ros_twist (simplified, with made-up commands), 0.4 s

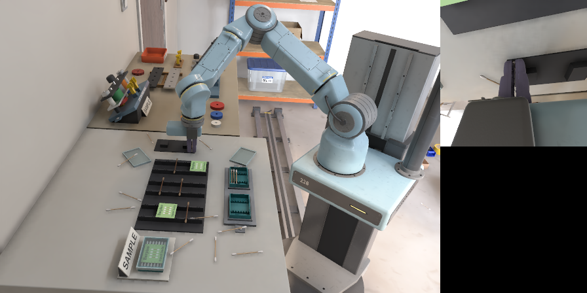R 393 -347 16, 0 0 -100, 68 -73 0, 3. Camera 1060 328 639, -64 -54 -54, -67 74 5

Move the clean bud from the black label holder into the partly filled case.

twist: {linear: {x: 0.010, y: 0.073, z: 0.080}, angular: {x: 0.00, y: 0.00, z: -0.01}}
gripper: {position: 0.000}
